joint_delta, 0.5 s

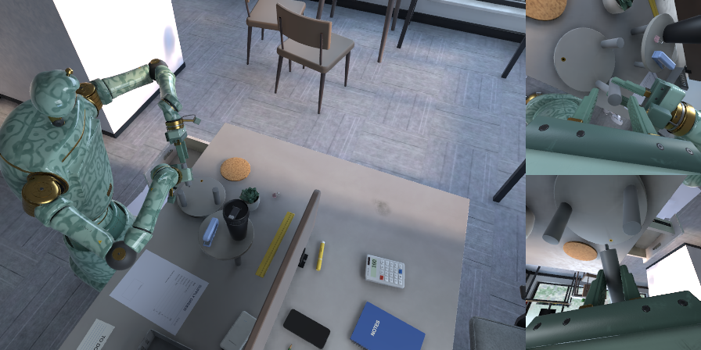R joints 77 33 -66 113 -127 78 135, 498 -2 907, 15 62 -77, -98 -1 -21, 24. L joints 102 41 -83 116 -110 73 59, 493 44 966, 18 -54 -83, 1 -84 55, 51. Torso joints 227. Base. Camera 806 -910 2053, 0 62 -78, 100 -1 -1

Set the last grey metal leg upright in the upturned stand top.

R499501500500500499499476 L496486494501484498517500 B500500500
